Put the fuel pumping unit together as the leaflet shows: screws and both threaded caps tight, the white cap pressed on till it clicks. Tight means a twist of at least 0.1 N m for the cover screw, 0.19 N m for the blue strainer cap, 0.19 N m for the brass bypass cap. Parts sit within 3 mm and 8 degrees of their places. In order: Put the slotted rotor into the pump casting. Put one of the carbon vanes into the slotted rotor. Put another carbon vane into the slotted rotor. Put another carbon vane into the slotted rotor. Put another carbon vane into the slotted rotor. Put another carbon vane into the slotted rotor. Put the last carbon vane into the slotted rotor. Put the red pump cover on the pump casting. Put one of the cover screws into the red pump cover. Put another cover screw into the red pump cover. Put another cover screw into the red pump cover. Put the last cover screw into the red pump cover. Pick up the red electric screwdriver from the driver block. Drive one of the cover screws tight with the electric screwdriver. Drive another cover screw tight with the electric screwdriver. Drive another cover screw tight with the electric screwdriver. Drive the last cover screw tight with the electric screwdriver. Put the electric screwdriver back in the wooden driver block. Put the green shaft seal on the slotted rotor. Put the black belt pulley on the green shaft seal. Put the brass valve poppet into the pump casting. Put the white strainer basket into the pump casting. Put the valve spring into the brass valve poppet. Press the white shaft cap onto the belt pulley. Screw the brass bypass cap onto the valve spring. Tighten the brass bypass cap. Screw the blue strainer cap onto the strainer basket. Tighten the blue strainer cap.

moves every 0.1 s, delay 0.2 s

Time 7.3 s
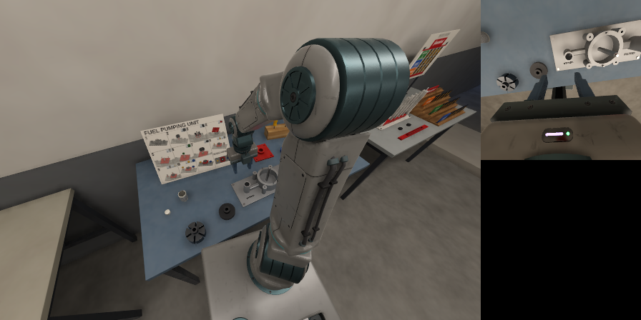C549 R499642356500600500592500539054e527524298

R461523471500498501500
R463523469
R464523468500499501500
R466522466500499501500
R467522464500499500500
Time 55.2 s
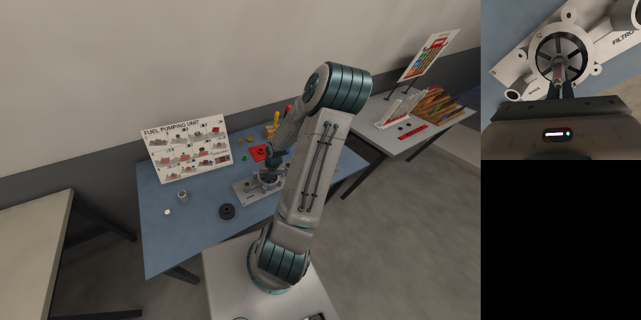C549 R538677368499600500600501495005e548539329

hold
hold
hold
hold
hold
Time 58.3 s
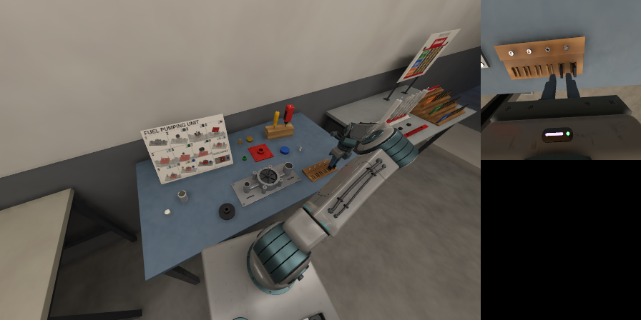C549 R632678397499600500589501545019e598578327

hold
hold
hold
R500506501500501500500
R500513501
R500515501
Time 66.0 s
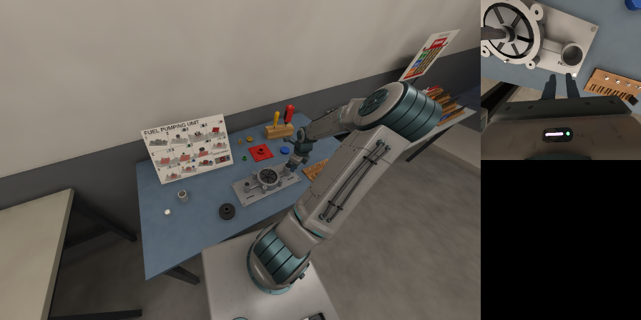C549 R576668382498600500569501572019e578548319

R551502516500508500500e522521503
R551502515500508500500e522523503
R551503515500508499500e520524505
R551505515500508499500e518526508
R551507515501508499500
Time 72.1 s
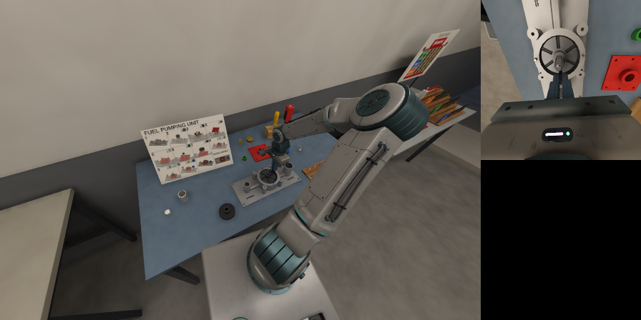C549 R545666380499600500455499589005e575547322

hold
R500507499
R499513499500501500500e504508507
R499515499
R499514500
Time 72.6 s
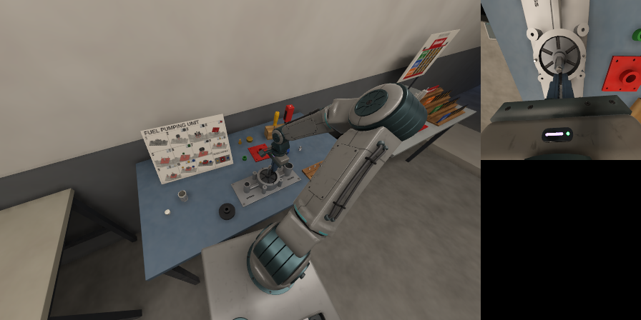C549 R545669380499600500456500590005e576549323

R500516500
R500517500
R500511500
hold
hold
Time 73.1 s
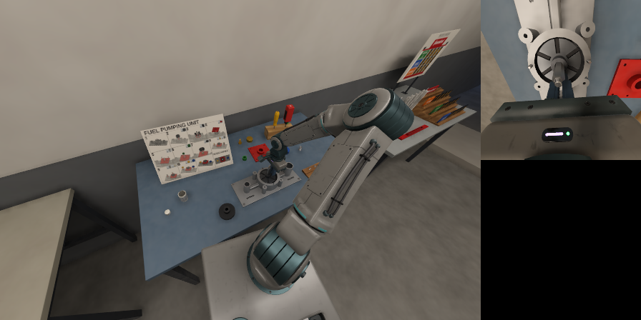C549 R544677379498600500456500590005e576553328

hold
R500500500500500500514
hold
hold
hold
hold
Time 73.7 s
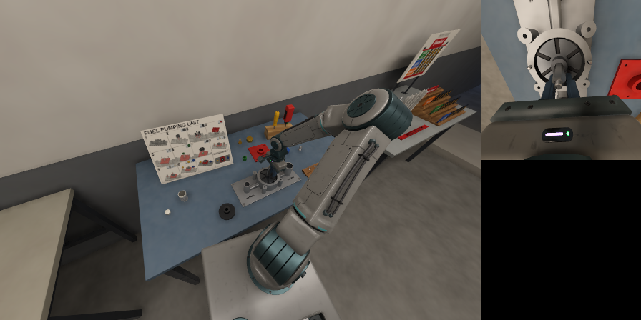C549 R544677379499600500456499590019e576553328

hold
R503490505
R507482512500501500500
R511484527
R513492541500501500540
R510499549500502500540
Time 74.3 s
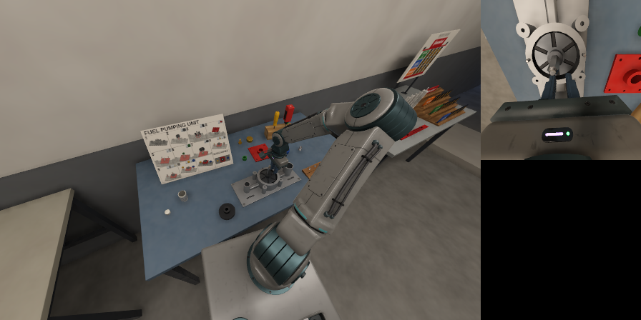C548 R547671386499600500457499590019e577553328

R504503550500502500535
R497506550500501500500e496531531
R492508550500502500500e492532533
R486510548e485531533
R481512546501502499500e478530533
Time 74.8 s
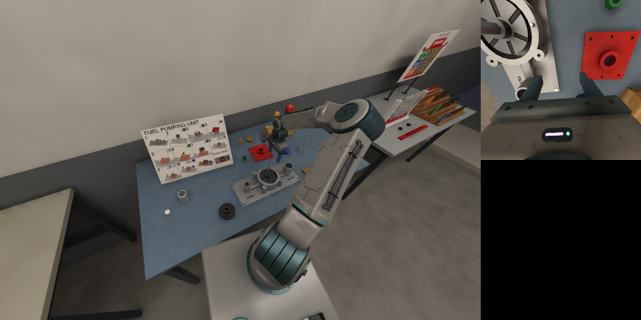C549 R548673412498600499460500591074e576568342

R476513541e476530531
R474513536501501500500
R478512526501501500500
R485510516
R493505507
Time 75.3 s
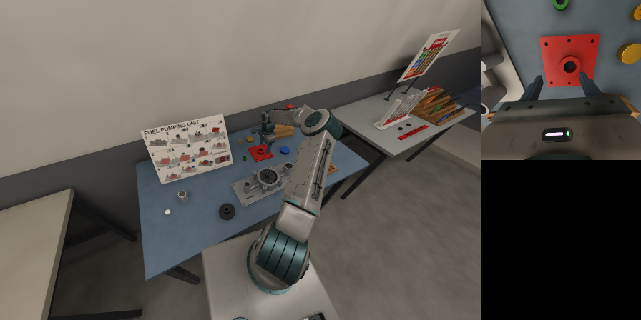C549 R537680432499600499462500592074e564584357

R498501502
hold
hold
hold
hold
hold
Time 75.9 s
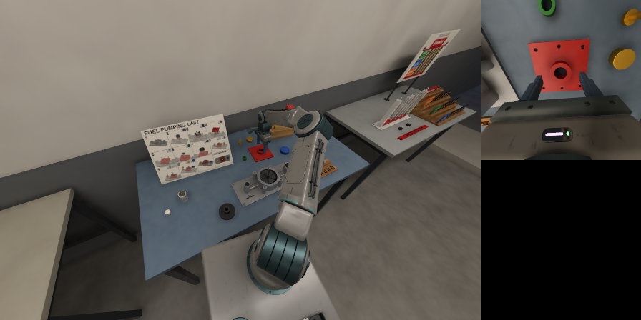C549 R535682434499600500462500592074e562585359

R499509500
R499518499
R499520499
R499516500
R499509500
hold
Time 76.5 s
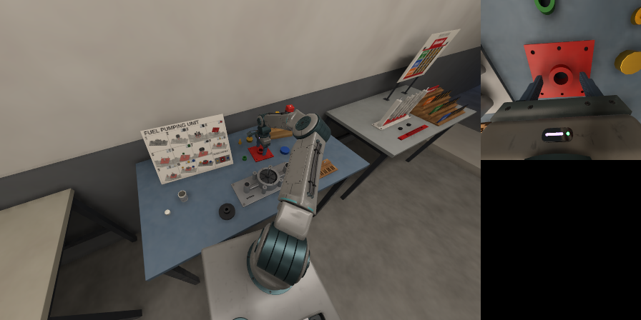C549 R534689434499600500462500592074e562589361

hold
R500499499500501500460
R500500500500501500460
R500500500500500500460
R500500500500500500490
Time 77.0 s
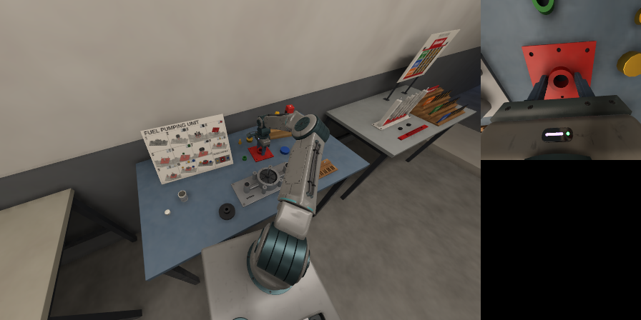C549 R534690434499600500463500593047e562590361

R500500500500500500490
R500500500500500500490
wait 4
R500485499500504500500
R500470496500510500500
R501458488500518500500
R501455478500524500500e505460480
R502456471500526500500
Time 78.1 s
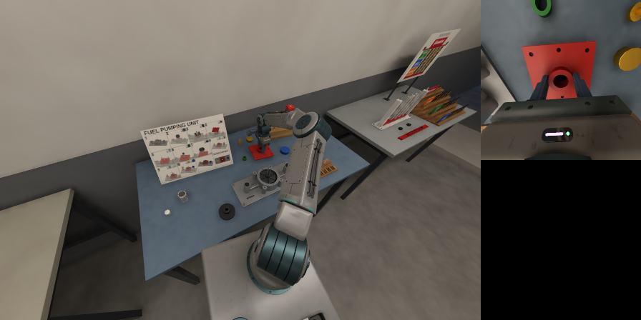C549 R534682432499600500473500596048e562581357

R503459466500527500500
R503463463499527500500
R502466460499527500500
R502469458500527500500
R502471456500527500500
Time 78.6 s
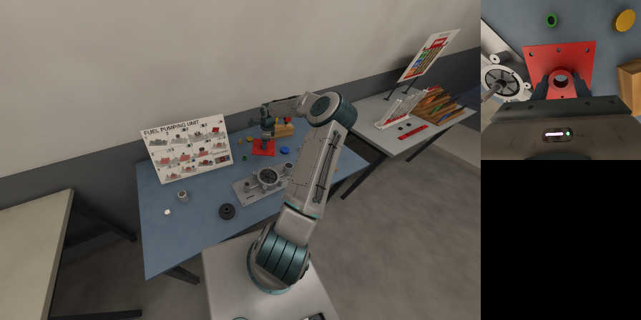C549 R536660416499600500522500598048e563556341

R503475454499527500500
R503479452499527500500
R503485451500526500500e487469459
R503493452500526500500
R503509461500525501500
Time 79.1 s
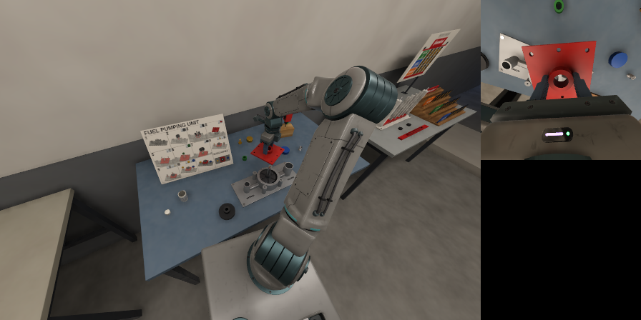C549 R537647392499600501567500575048e556536319

R502523473500521501500
R501532486499513500500
R500534495
R499530499500501500500
R499524499
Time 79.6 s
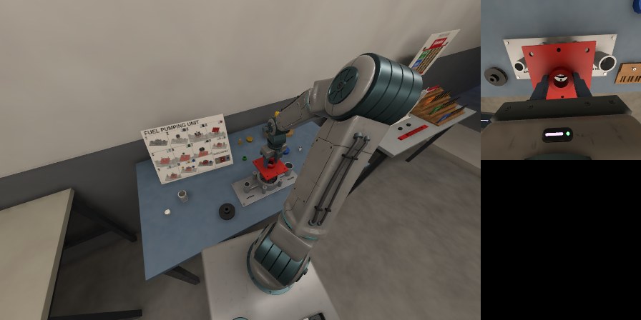C549 R538657376499600500589501546048e554535318

R500513499500500500500
hold
hold
hold
hold
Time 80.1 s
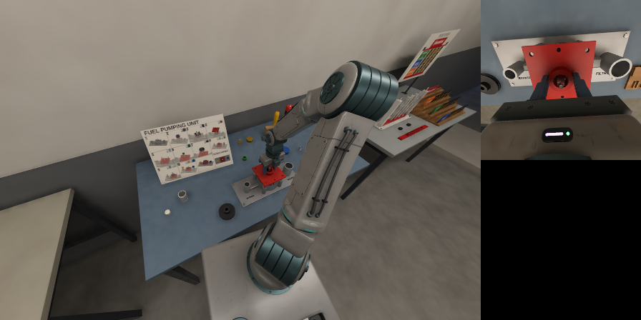C549 R538666376499600500589501546048e554538323

hold
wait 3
R500505500
R500510500
R500511500
R500509499
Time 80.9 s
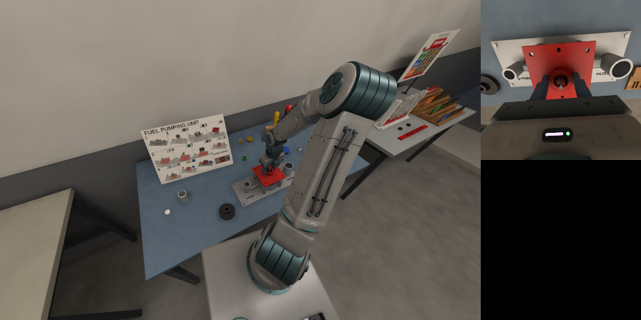C549 R538669376499600500589501546048e555539325

R500506499
hold
hold
R499502499
R499497499
